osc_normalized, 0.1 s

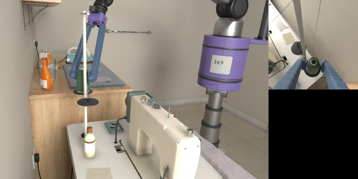R 802 -566 279, 45 2 -89, 5 -100 0, 68. Camera 1633 52 550, -88 -37 -31, -41 91 5

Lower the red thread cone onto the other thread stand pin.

[-0.005, 0.005, 0.012, 0.000, 0.000, 0.000, 0.28]
